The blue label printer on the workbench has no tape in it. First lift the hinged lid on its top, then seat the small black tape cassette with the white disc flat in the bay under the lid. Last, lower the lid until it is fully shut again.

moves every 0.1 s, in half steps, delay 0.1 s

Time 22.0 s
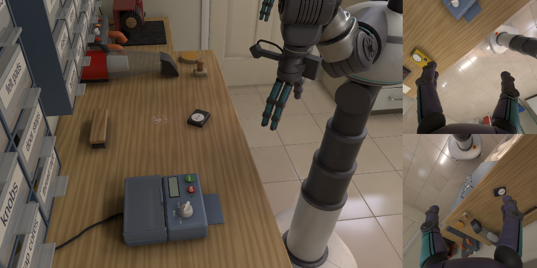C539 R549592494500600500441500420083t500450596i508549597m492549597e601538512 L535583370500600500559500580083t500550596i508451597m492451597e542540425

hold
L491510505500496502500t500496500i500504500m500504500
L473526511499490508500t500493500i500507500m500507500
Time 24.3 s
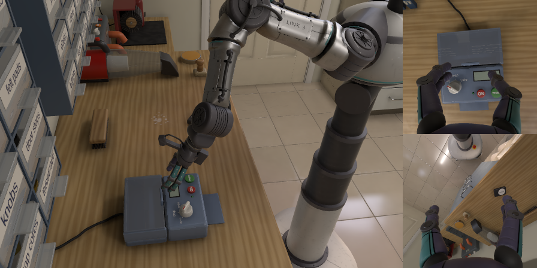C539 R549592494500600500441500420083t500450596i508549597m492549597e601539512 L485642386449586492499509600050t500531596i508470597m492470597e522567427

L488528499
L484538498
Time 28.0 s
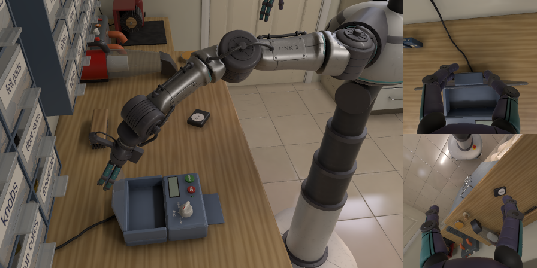C539 R549592494500600500441500420083t500450596i508549597m492549597e601539512 L453637381449586492499509600040t500527596i508478596m492471597e519585415

Li500494500m500499500
Lm500502500
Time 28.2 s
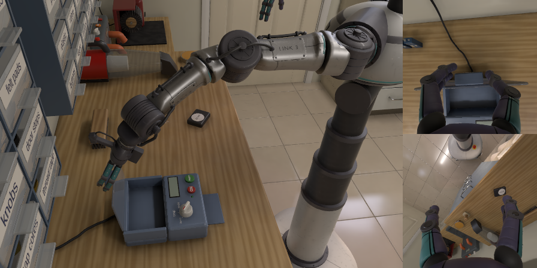C539 R549592494500600500441500420083t500450596i508549597m492549597e601539512 L453637381449586492499509600043t500528596i508475596m492471597e519585415

hold
hold
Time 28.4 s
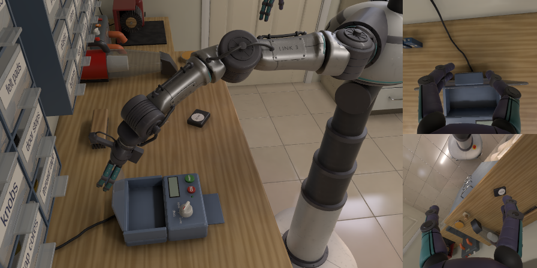C539 R549592494500600500441500420083t500450596i508549597m492549597e601539512 L453637381449586492499509600044t500528596i508473596m492472597e519585415

R513498510 L507480509t500504500i500496500m500497499
R527498525 L515462524502502500500t500507500i500492501m500493500
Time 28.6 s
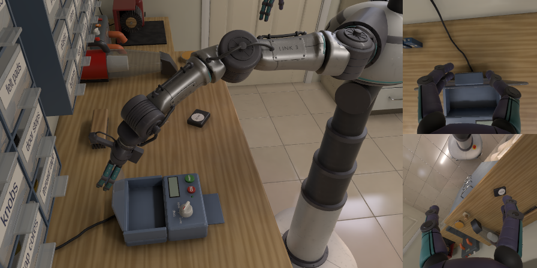C539 R550592494500600500441500420083t500450596i508549597m492549597e602538513 L453636382449586492499508600044t500529596i508473596m492472597e519583417

R543500537 L531462555502506498500t500510500i500489501m500490500
R552500546 L549474585500510498500t500511500i500488500m500488500e513428587
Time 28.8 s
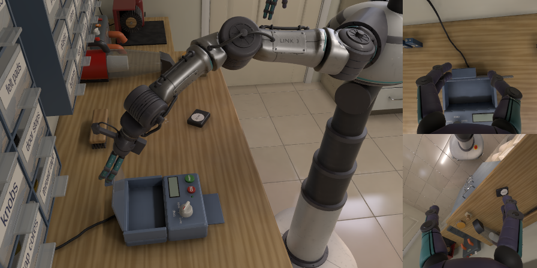C539 R555592498500600500441500420083t500450596i508549597m492549597e606537516 L457631387449586494501508600055t500534596i508467597m492467597e519576423

R555500552 L561488599502512498500t500512500i500488500m500488500e524434592
R555500550 L563502603501512496500t500511500i500489499m500488499
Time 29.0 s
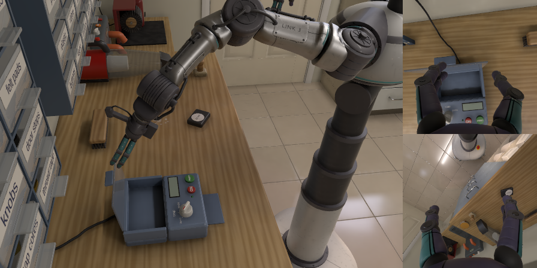C539 R561592504500600500441500420083t500450596i508549597m492549597e612535520 L463630399449586497506507600069t500541596i508460597m492460597e522568433

R545498539 L563510605501514496500t500508500m500492500
R530498527 L565514603503514496500i500496500
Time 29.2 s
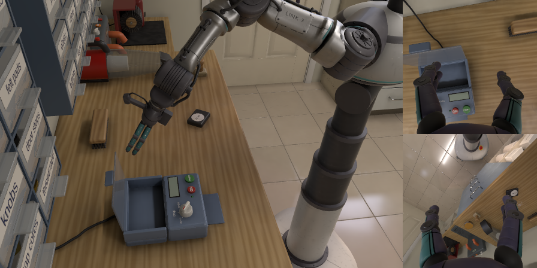C539 R566592509500600500441500420083t500450596i508549597m492549597e618535524 L470631410450587500511507599082t500547596i508454597m492453597e526563441

R516500512 L563516603503514496500e539476568
L561518603501514496500e541488571
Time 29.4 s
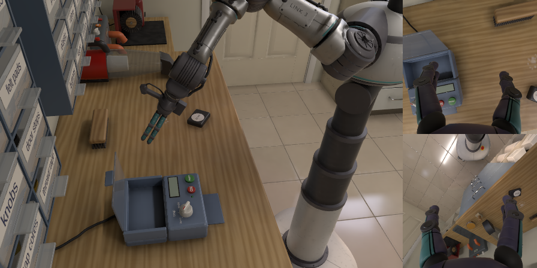C539 R568592510500600500441500420083t500450596i508549597m492549597e620535525 L477632422452588503516505598083t500548596i508452597m492452597e530559449

L561522603502514498500e545494569
L563524603504514498500e549502567
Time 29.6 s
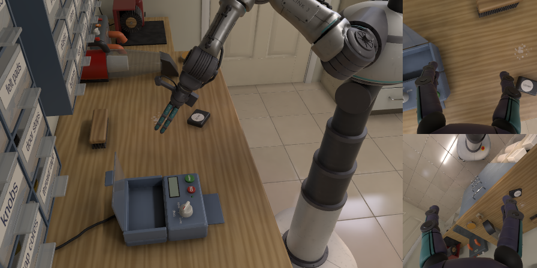C539 R568592510500600500441500420083t500450596i508549597m492549597e620535525 L484635434453588506522505597083t500549596i508452597m492452597e535559457

L561526601504514498500e549500554
L559528601504514498500e541492535
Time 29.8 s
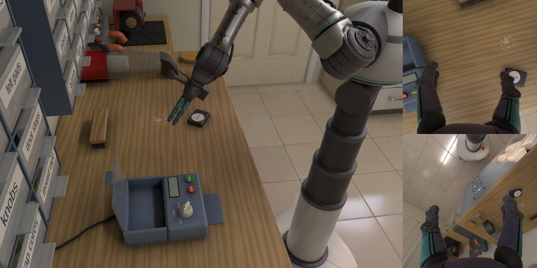C539 R568592510500600500441500420083t500450596i508549597m492549597e620535525 L491638445454588510527504596083t500549596i508452597m492452597e541559463

R500498500 L557534602504514498500e533494526
L555540598504514498500e528506527
